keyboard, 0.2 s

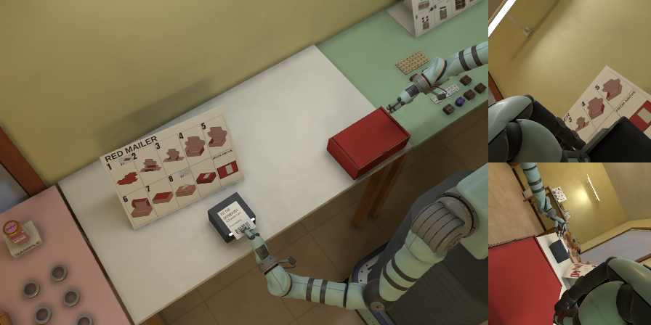R 498 1488 1039, -48 88 -5, -68 -40 -61, 0, tips 12 37 104, 17 45 105, 3 42 105. L -13 1544 608, -52 47 71, 28 88 -38, 1, tips 13 -31 105, 18 -44 106, 4 -45 106. Base. Camera 2404, -1 87 49, 100 1 0

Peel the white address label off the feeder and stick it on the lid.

L> x1 thumb 0 -5 -3 index -1 6 -2 middle 0 4 -2
